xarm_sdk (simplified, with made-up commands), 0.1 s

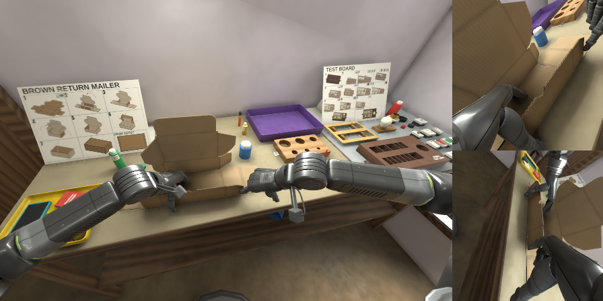R 388 -208 39, 19 -17 -97, 49 87 -5, 71, tips 15 -12 123, 16 106 124, 6 43 75, -10 40 66, -21 39 60. L 462 50 18, -3 -7 -100, -88 48 0, 96, tips 16 8 123, 21 -104 125, 4 -106 125, -13 -107 122, -28 -105 102. Base. Camera 108 -20 541, 71 -18 -68, -23 -97 2
right.set_servo_cartesian([388.3, -207.7, 39.4, -176.9, 14.3, 151.1])
right.set_gripper_position(632)
right.move_thumb(15.0, -11.9, 123.1)
right.move_index(15.8, 105.7, 123.8)
right.move_middle(6.2, 43.1, 74.8)
right.move_ring(-10.0, 39.9, 65.8)
right.move_little(-21.0, 38.5, 59.5)
left.set_servo_cartesian([462.5, 49.5, 17.7, -179.8, -4.4, -118.4])
left.set_gripper_position(850)
left.move_thumb(15.7, 8.1, 122.8)
left.move_index(21.2, -104.2, 124.7)
left.move_middle(4.1, -106.5, 125.2)
left.move_ring(-12.5, -106.7, 121.6)
left.move_little(-28.2, -104.7, 102.0)
base.move(0.0, 0.0, 0.0)

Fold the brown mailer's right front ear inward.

right.set_servo_cartesian([416.0, -199.8, 27.9, -177.1, 9.9, 150.3])
right.set_gripper_position(636)
right.move_thumb(15.1, -11.6, 123.2)
right.move_index(15.7, 105.8, 123.9)
right.move_middle(6.2, 43.1, 74.7)
right.move_ring(-10.2, 40.0, 65.8)
right.move_little(-20.6, 38.5, 59.4)
left.set_servo_cartesian([460.3, 52.3, 0.0, -184.0, -5.1, -118.2])
left.move_thumb(14.8, 8.1, 123.7)
left.move_index(21.4, -106.0, 123.8)
left.move_middle(3.1, -116.5, 125.0)
left.move_ring(-12.6, -107.1, 121.5)
left.move_little(-28.1, -104.3, 102.4)
base.move(0.0, 0.1, 0.0)
